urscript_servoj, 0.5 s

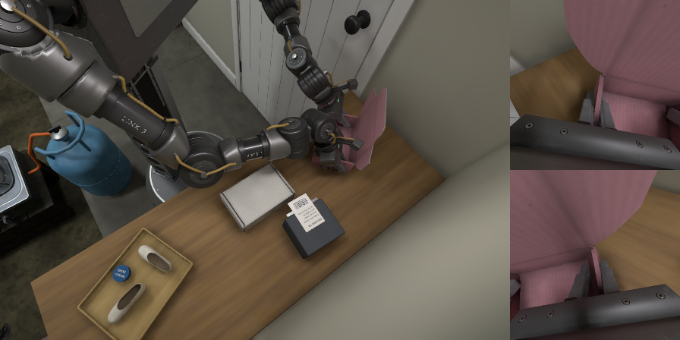R joints 37 -1 -50 67 -12 -64 53, 642 11 24, 56 10 -83, 17 -98 0, 21. L joints 32 23 -64 89 12 -69 62, 613 173 23, 69 12 -71, 17 -98 0, 6. Torso joints 823. Base. Camera 529 -434 767, -15 39 -91, 91 41 2
servoj([0.6408, -0.0155, -0.8802, 1.1672, -0.2097, -1.1257, 0.9298]) # right
rq_move(205) # right
servoj([0.5502, 0.3997, -1.1132, 1.5558, 0.2178, -1.2043, 1.0815]) # left
rq_move(240) # left
set_torso([0.823])
set_base([0.000, 0.000, 0.0000])

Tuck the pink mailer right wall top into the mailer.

servoj([0.6263, 0.0020, -0.8716, 1.1938, -0.2174, -1.1255, 0.9287]) # right
rq_move(214) # right
servoj([0.5617, 0.4055, -1.1590, 1.5428, 0.2588, -1.1787, 1.0855]) # left
set_base([0.000, 0.000, 0.0001])
